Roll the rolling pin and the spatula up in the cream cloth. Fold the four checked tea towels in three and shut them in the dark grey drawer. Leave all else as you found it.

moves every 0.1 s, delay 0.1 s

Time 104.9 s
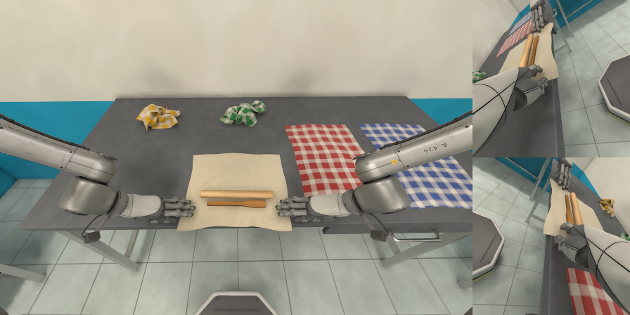C549 R562648314502600500405502530040t530604601i529655604m504666610r481656605e629523304 L438647312498600500405498468040t530396601i529345605m505334610r481344605e371523301 E500548

R500501493e501504500 L500501492
R501501493 L500501492
R500501493m501495505 L500501492
R500501492 L499501492
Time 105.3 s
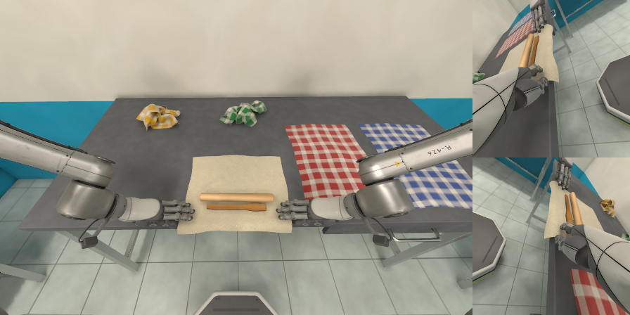C549 R562648311502600500405502530040t530604601i529655604m505666610r481656605e631524302 L438647310498600500405498468040t530396601i529345605m505335610r481344605e370524300 E500548

R500501492 L499501492m501504505
R500501492 L500501492
R500500493m501495506 L500501492e499503500
R501500493 L500501492e499503500
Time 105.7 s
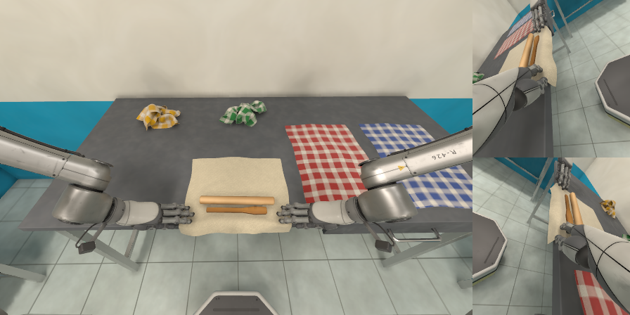C549 R562648308502600500405502530040t530604601i529655604m505666609r481656605e633525300 L438647307498600500405498468040t530396601i529345605m505334610r481344605e368524298 E500548

R500501493 L500501492e499503500
R500501494 L500501493m500505506e500502501
Le502501503
R500501498499500498500 Lm501506506
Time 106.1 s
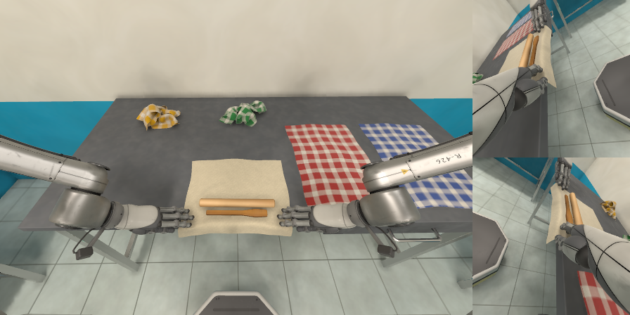C548 R562648306502600500405502530040t530604601i529655604m504666610r481656605e634526298 L438647305498600500405498468040t530396601i529345605m505334610r481344605e366526296 E500548

hold
hold
hold
hold
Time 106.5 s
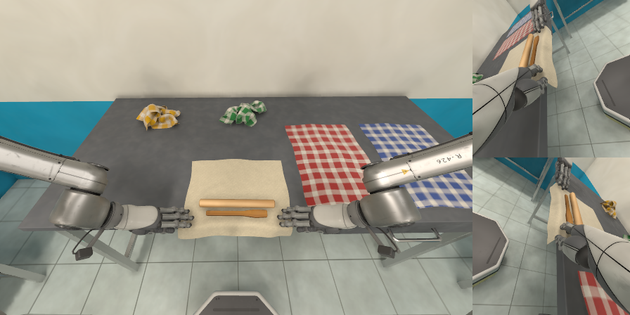C548 R562647306502600500405502530040t530604601i529655604m504666610r481656605e634526298 L438647304498600500405498468040t530396601i529345605m505334610r481344605e366526296 E500548

hold
hold
Rm502495505
hold
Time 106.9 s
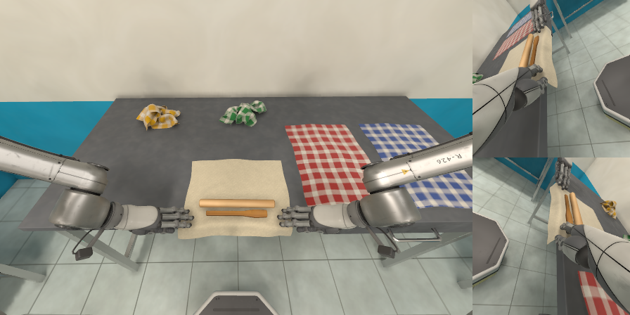C548 R562647306502600500405502530040t530604601i529655604m504666610r481656605e634526298 L438647304498600500405498468040t530396601i529345605m505334610r481344605e366526296 E500548

hold
R501496499 L499495499
R501489499 L500489499
R500483500m501497504 L501483500
R500479501m499503498 L501479501m500497497
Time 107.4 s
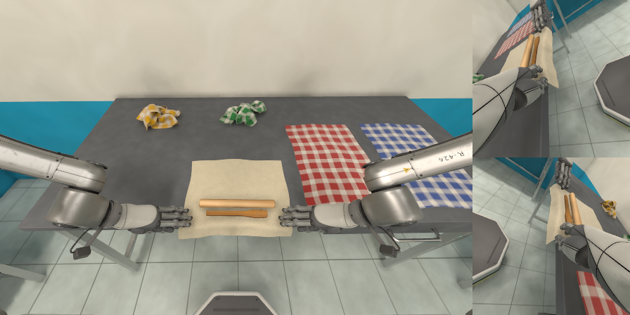C549 R562645305503600499405503530038t530604601i529655604m506661614r481656605e634523298 L438645304497600499405497468037t530396601i529345605m506339615r481344605e367523295 E500548

R500477502m498504496 L500477502m499495495
R500476502500500500500 L501476502
R499477503500502501500m499502497 L501477503500498500500
R498479505501504501500 L502482504500496499500e508479498
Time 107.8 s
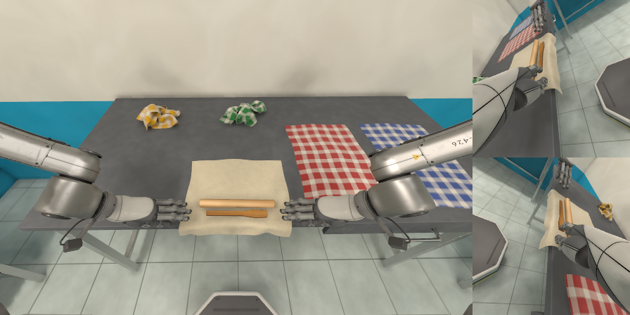C549 R562636306503600499405503530040t530604601i529655604m505665612r481656605e630512297 L438636305497600499405497468039t530396601i529345605m505335611r481344605e371512295 E500548

R498486504501504501500m500500499e496486496 L501490503e506488500
Re496493500 Le504496502
L500500500
R500499500
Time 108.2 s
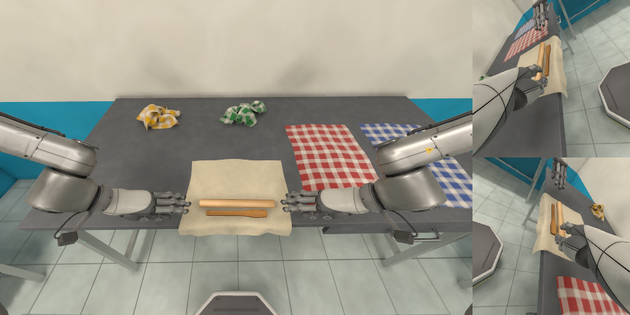C548 R562630308501600500406501534040t530604601i529655604m504665610r481656605e629506295 L439631307498600499407498465040t530396601i529345605m505335611r481344605e372506294 E500548

hold
hold
hold
R500500499
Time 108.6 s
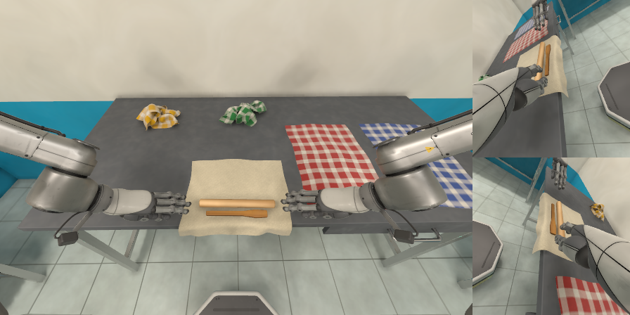C549 R562630308502600500406501534040t530604601i529655604m504665610r481656605e628505295 L439631307498600499406498465040t530396601i529345605m505335611r481344605e372506294 E500548

hold
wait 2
Lt500502503i500501502
Lt495519518i499509511m500506506r501501502
Lt488554533i498520519m501519515r503511510
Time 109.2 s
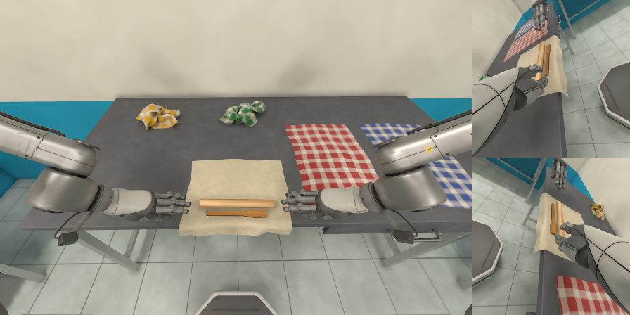C549 R562630308502600500406501534040t530604601i529655604m504665610r481656605e629505295 L439631307498600499406498465040t530396602i529345605m505335611r481344605e372506294 E500548

Lt483589530i497535525m502533520r505524519
Lt484588514i498526517m502542517r506529518
Li498520509m501531509r504521511
Lt496530495i499509504m500517503r502519507
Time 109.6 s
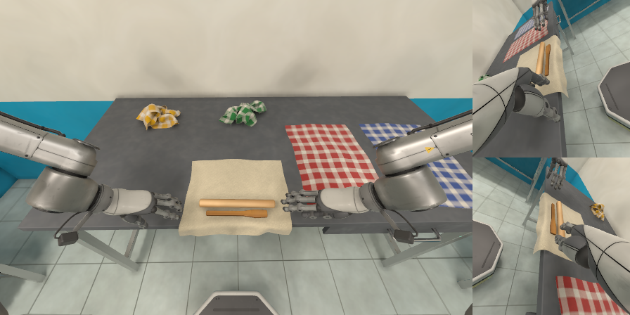C549 R562630308502600500406501534040t530604601i529655604m504665610r481656605e629505295 L439631307498600499406498465090t513480638i526378631m507370632r486367624e372506294 E500548

hold
Lt499506498r501508503
Rt500499501i500498502
Rt495481517i499490511m501494506r500498502
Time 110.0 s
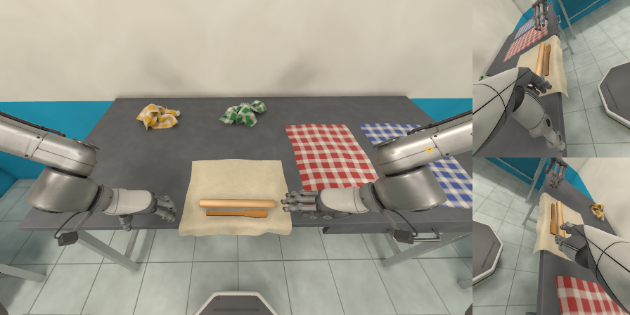C549 R562630308502600500406501534040t530604601i529655604m504665610r481656605e629505295 L439631307498600499406498465104t509509633i525387635m507387635r488386631e372506294 E500548

Rt488446534i498476522m501478518r503489511
Rt482410531i497467524m502469520r505482516
Rt484412515i497469519m501460517r506465521
Ri498481509m501472509r504475513
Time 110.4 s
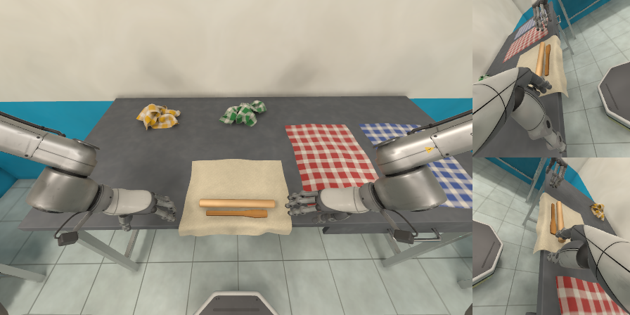C549 R562630308502600500406501534069t519553634i527632626m506644627r484645616e629505295 L439631307498600499406498465104t509510633i525387635m507387635r489387632e372506294 E500548

Rt496470495m500482503r503482508
Rr501491503
hold
B497500500
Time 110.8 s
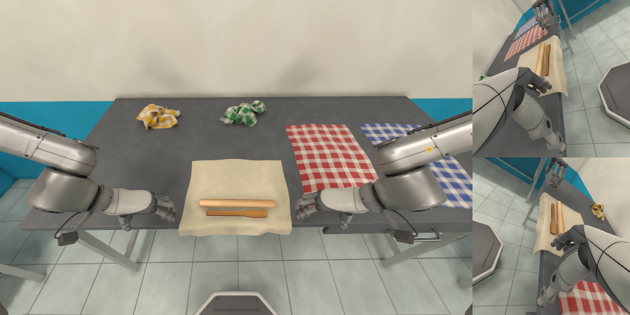C549 R562630308502600500406501534104t509492634i525613635m506613635r489617631e629505295 L439631307498600499406498465104t509510633i525387635m507387635r489387632e372506294 E500548

B487500500
B472500500
B458500500
B448500500
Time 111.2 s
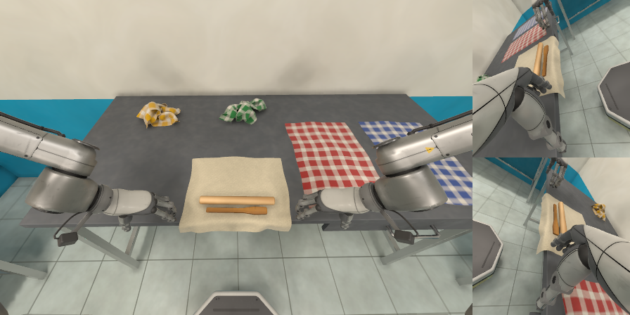C549 R562630307502600499406502534104t509490633i525613635m506613635r488614632e629505292 L439631306498600498406497465104t509510633i525387635m507387635r489387632e372506291 E500548

B443500500
B443500500
B449500499
B459500499
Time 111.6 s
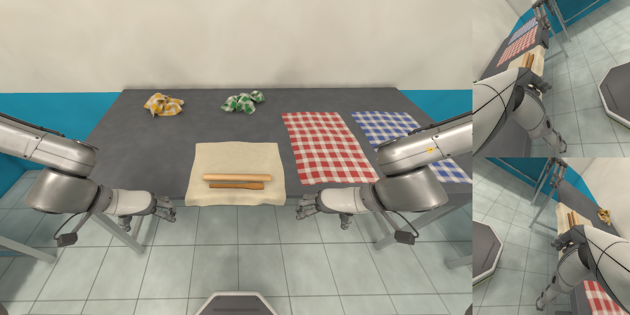C548 R562630308502600500406501534104t509490633i525613635m506613635r488614632e629505295 L439631307498600500406498465104t509510633i525387635m507387635r489387632e372506295 E500548

B473500500
B488500500
hold
hold
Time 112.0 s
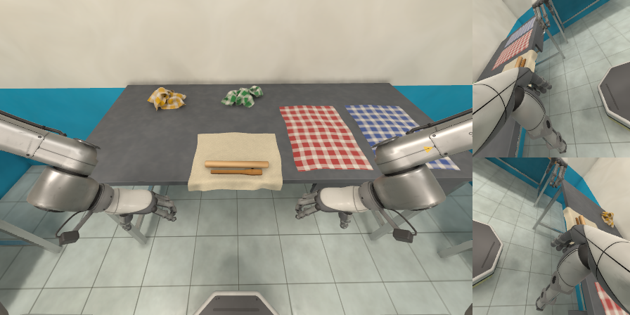C548 R562630310502600500406501534104t509490633i525613635m506613635r488614632e628506297 L439631308498600500406498465104t509510633i525387635m507387635r489387632e373506296 E500548

hold
hold
hold
hold
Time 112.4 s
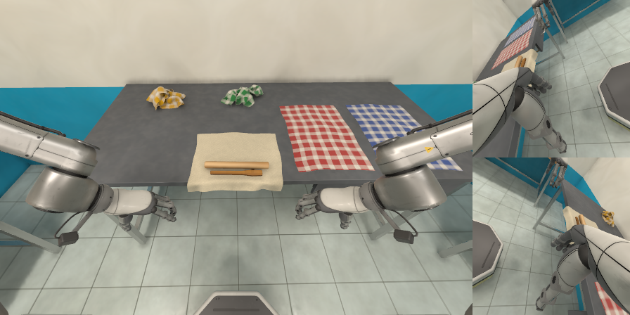C549 R562630308502600500406501534104t509490633i525613635m506613635r488614632e629505294 L439631307498600499406498465104t509510633i525387635m507387635r489387632e372506293 E500548

hold
hold
hold
hold
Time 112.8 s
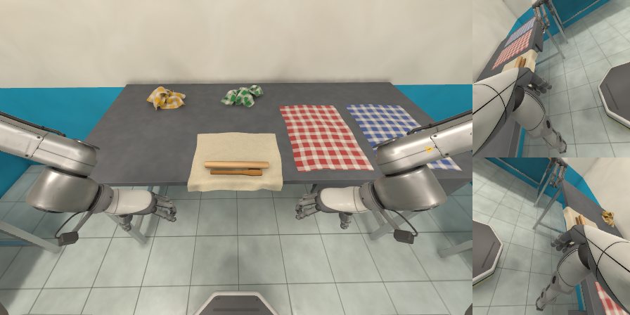C549 R562630308502600500406501534104t509490633i525613635m506613635r488614632e629505295 L439631307498600499406498465104t509510633i525387635m507387635r489387632e372506294 E500548

R499499498499501500500
R497499496497503502500
R494500493494506504500
R490500489490509505500
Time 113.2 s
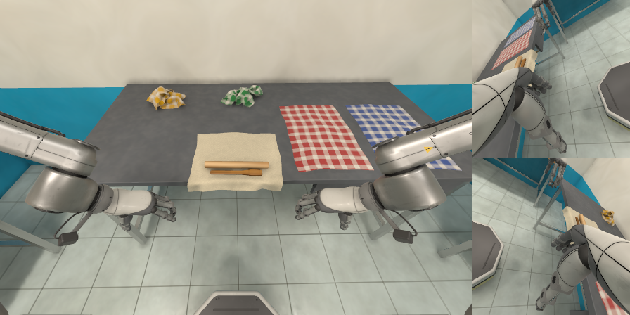C549 R561630308501600498407501536104t509490633i525613635m506613635r488614632e629505295 L439631307498600499406498465104t509510633i525387635m507387635r489387632e372506294 E500548

R486498485486512507500
R482497482483516509500
R479496480479519510500
R476493479475522512500
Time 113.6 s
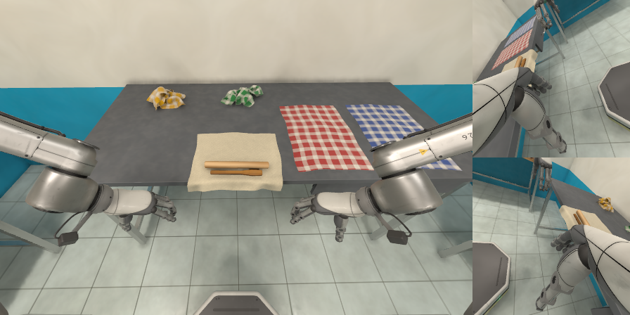C549 R555629301489597479415501552104t509490633i525613635m506613635r488614632e629509296 L439631307498600499406498465104t509510633i525387635m507387635r489387632e373506294 E500548

R472490480471525513500e501514507
R470487481467527514500e501516508
R468484483463529515500e502518508
R467481487460531515500e502521507
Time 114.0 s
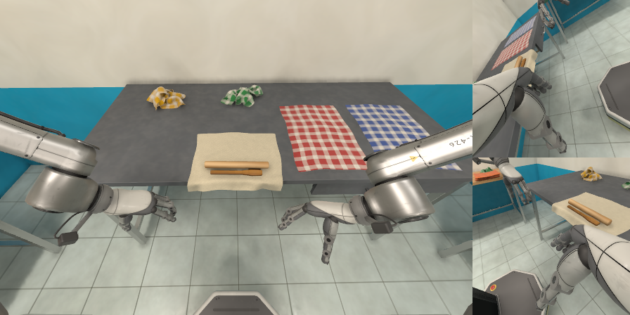C549 R542625292460577450437516576104t509490633i525613635m506613635r488614632e630515299 L439631307498600499406498465104t509510633i525387635m507387635r489387632e372506294 E500548

R467478492457532515500e503522506
R468476498453534516500e504524505
R471476504450535517500e504527504
R474477510448535517500e505527503
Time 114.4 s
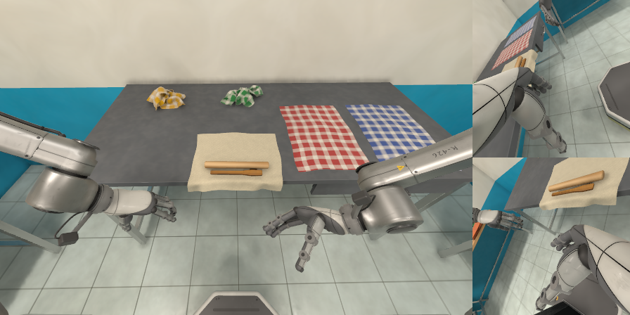C549 R526614288421528445468558575104t509490633i525613635m506613635r488614632e631524301 L439631307498600499406498465104t509510633i525387635m507387635r489387632e372506294 E500548

R478479516445534518500e504528503
R483482521442534519500e505529500
R489487525441533520500e504529499
R494493528441533521500e504530498
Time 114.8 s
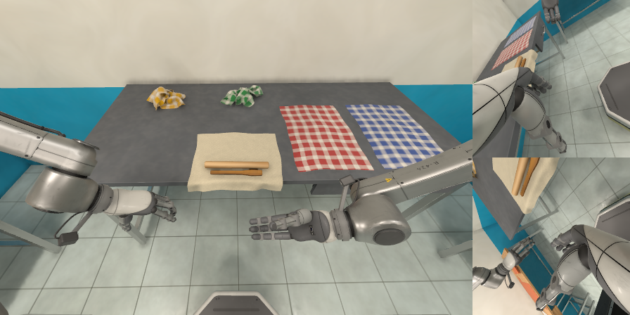C549 R515602297403476492474594523104t509490633i525613635m506613635r488614632e633535302 L439631307498600499406498465104t509510633i525387635m507387635r489387632e372506294 E500548

R498499528441532522500e505530497
R503505527441531523500e505531493
R506510525442530525500
R508514522444529526500
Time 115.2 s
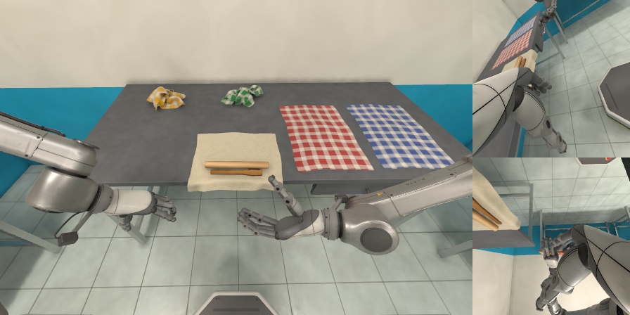C549 R515601312426472562442573463104t509490633i525613635m506613635r488614632e635548300 L439631307498600499406498465104t509510633i525387635m507387635r489387632e372506294 E500548

R510518519446528527500
R511520516449528528500e504527490
R512521513453527528500e503523491
R512521509456526527500e503523488
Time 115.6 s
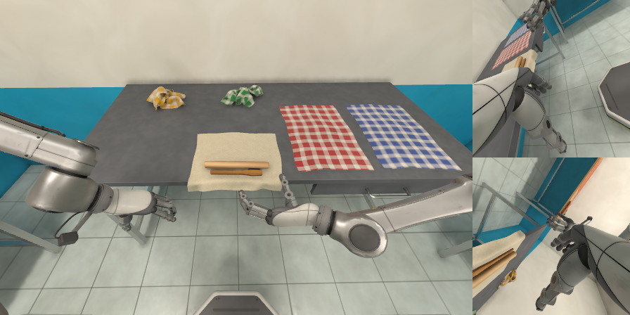C549 R520611323463517591408507462104t509490633i525613635m506613635r488614632e638560296 L439631307498600499406498465104t509510633i525387635m507387635r489387632e372506294 E500548

R512521507460526527500e503523488
R511520505464525526500e502521489
R511519503468524524500e502519489
R510518501471522522500e502517489
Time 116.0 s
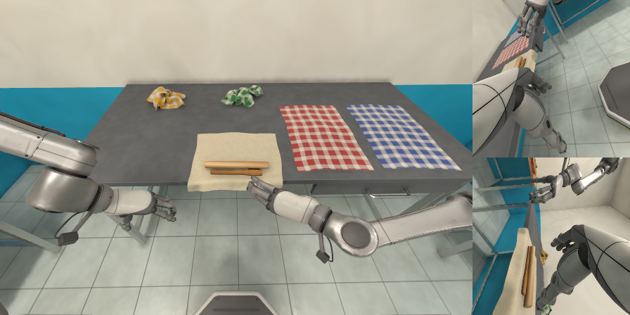C549 R526622326481561577410458510104t509490633i525613635m506613635r488614632e639569291 L439631307498600499406498465104t509510633i525387635m507387635r489387632e372506294 E500548

R510517500475520520500e502515489
R509514500479519518500e501513491
R508512500483517515500e501512492
R506510500486514512500e501509494
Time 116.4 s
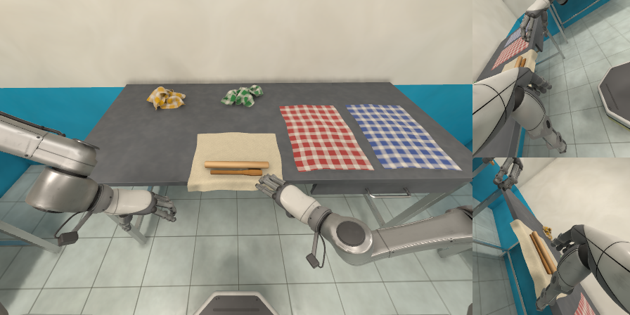C549 R530630326479581555435447554104t509490633i525613635m506613635r488614632e640575287 L439631307498600499406498465104t509510633i525387635m507387635r489387632e372506294 E500548

R505508499489511509500e500507496
R504505499493508507500e500505496
R503503499496505504500
hold
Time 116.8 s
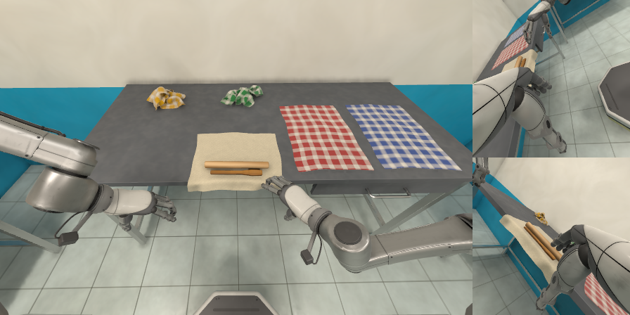C549 R532634326475586544454450573104t509490633i525613635m506613635r488614632e640579284 L439631307498600499406498465104t509510633i525387635m507387635r489387632e372506294 E500548

hold
hold
hold
L502499497498498499500
L505499494495495497500
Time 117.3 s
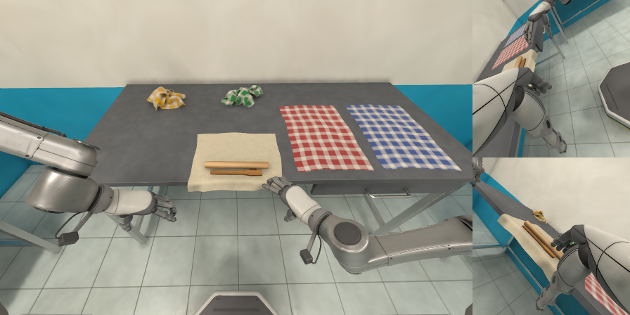C548 R533635326475587543456450575104t509490633i525613635m506613635r488614632e641579284 L439631307498600499406498465104t509510633i525387635m507387635r489387632e372506294 E500548

L507499491492492496500
L510498488489489494500
L513497485485486493500
L516496483482483491500
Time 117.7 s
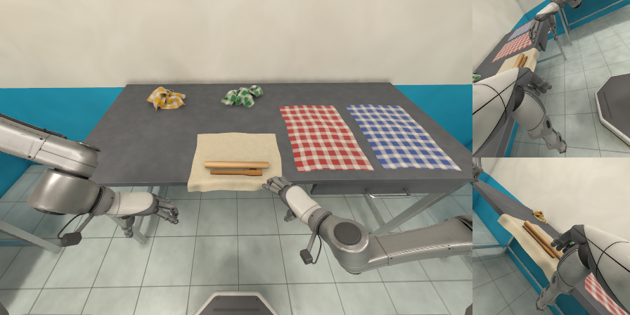C548 R533635326475587543456450574104t509490633i525613635m506613635r488614632e640579284 L442631303504599488411498455104t509510633i525387635m507387635r489387632e372508294 E500548

L519494482479480490500
L521492482476478489500
L523490482472476489500e502509507
L526487484469473488500e501510507
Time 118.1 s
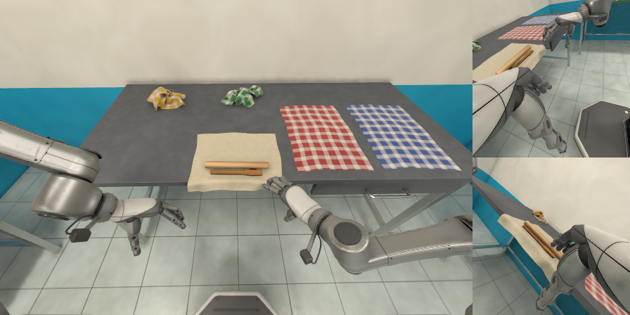C548 R533635326475587543456450574104t509490633i525613635m506613635r488614632e641579284 L451628295525589463427492432104t509510633i525387635m507387635r489387632e372511296 E500548

L527484486466471487500e500512506
L527482490463469487500e499513506
L527480494460468486500e499515506
L527479499457467486500e499516506
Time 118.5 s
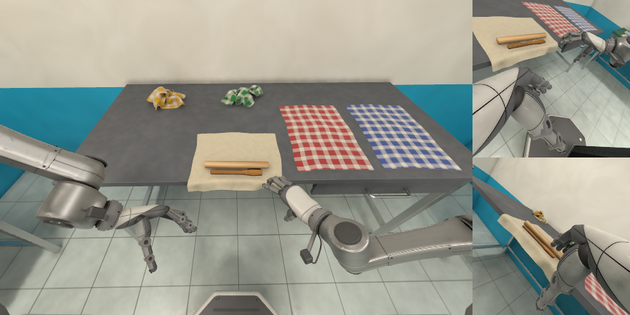C549 R533635326475587543456450574104t509490633i525613635m506613635r488614632e640579284 L464620288560556443456464418104t509510633i525387635m507387635r489387632e372516299 E500548

L524479504454466486500e500517506
L522480510452465485500e499517507
L518482515450465485500e498519504
L514485519449466484500e497519503
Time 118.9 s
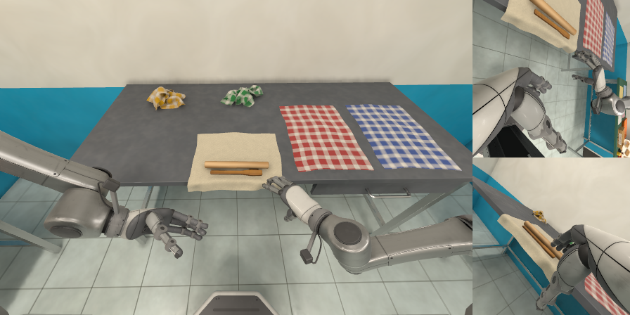C548 R533635326475587543456450574104t509490633i525613635m506613635r488614632e640579284 L476609291592505462481420443104t509510633i525387635m507387635r489387632e371522301 E500548

L510489522448466483500e498519504
L506494524446467482500e498520503
L503499524446467481500e497520503
L499503524446468480500
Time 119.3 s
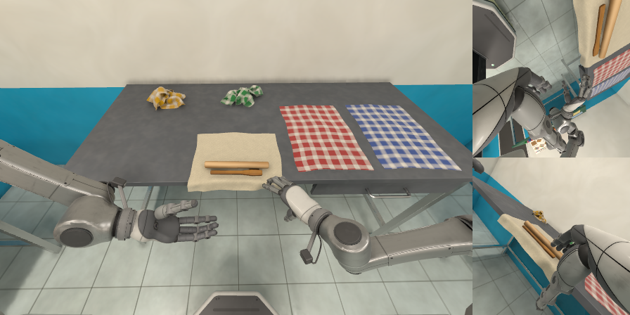C548 R533635326475587543456450574104t509490633i525613635m506613635r488614632e640579284 L481603304594473522471404505104t509510633i525387635m507387635r489387632e370531302 E500548

L496507522447469479500
L494511520449470478500e498521500
L493515517450471477500e499520501
L492517515452471475500e499520501
